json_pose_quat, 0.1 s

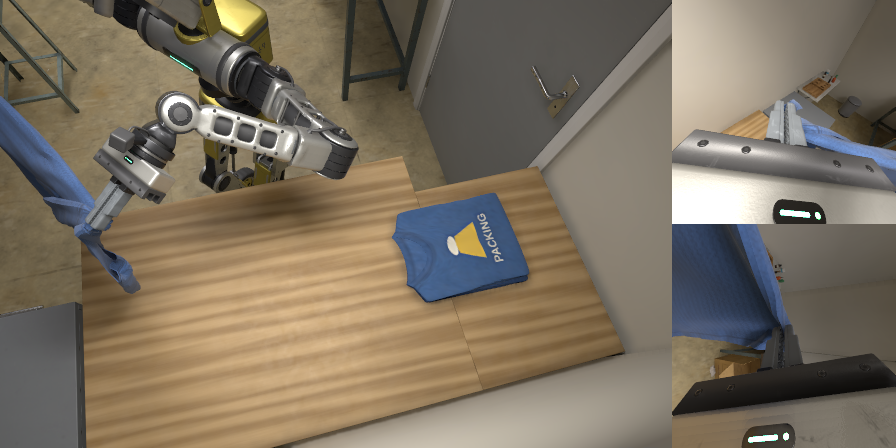R 432 -288 593, 92 -12 -37, 37 0 93, 4. L 518 281 594, 95 -5 -31, -6 -100 -4, 3. Base. Camera 527 718 1223, -32 -20 -93, -57 82 3
{"right": {"position": [0.432, -0.288, 0.593], "rotation": [0.429, 0.608, 0.562, 0.361], "gripper": 0.004}, "left": {"position": [0.518, 0.281, 0.594], "rotation": [0.003, 0.808, -0.034, 0.588], "gripper": 0.003}, "base": [0.000, 0.000, 0.000]}

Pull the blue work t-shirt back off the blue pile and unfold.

{"right": {"position": [0.432, -0.287, 0.594], "gripper": 0.000}, "left": {"position": [0.519, 0.282, 0.594], "rotation": [0.002, 0.808, -0.034, 0.588], "gripper": 0.002}, "base": [0.014, 0.001, 0.127]}
